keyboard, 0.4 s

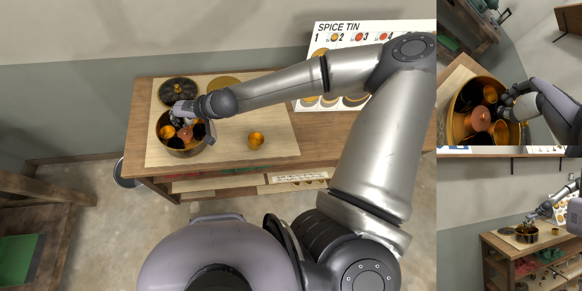R -117 473 309, -24 96 12, -92 -27 28, 12, tips 13 27 104, 20 52 106, 6 52 105, -8 34 54. Base. Head -5 64. Camera 592, 0 90 44, 100 0 0

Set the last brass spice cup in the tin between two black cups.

> d91 f7 k5 e15 l5
